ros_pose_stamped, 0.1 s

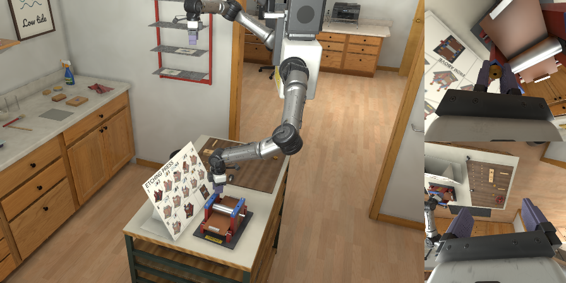R 544 -87 699, 0 0 -100, 0 -100 0, 94. L 382 496 154, 0 -1 -100, -32 95 -1, 23. Base. Camera 346 1841 1195, 4 -86 -50, -100 -5 1
right_pose: {position: {x: 0.5441, y: -0.0866, z: 0.6992}, orientation: {x: -1.000, y: 0.000, z: 0.000, w: 0.000}}
right_gripper: {position: 0.0940}
left_pose: {position: {x: 0.3817, y: 0.4960, z: 0.1540}, orientation: {x: 0.163, y: -0.987, z: 0.006, w: 0.001}}
left_gripper: {position: 0.0232}
base: {forward: 0.0000, left: 0.0000, turn_left: 0.000}

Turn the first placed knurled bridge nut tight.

right_pose: {position: {x: 0.5442, y: -0.0866, z: 0.6992}, orientation: {x: -1.000, y: 0.000, z: 0.000, w: 0.000}}
left_pose: {position: {x: 0.3828, y: 0.4959, z: 0.1541}, orientation: {x: -0.013, y: -1.000, z: 0.004, w: -0.003}}
left_gripper: {position: 0.0332}
base: {forward: 0.0001, left: 0.0001, turn_left: 0.000}
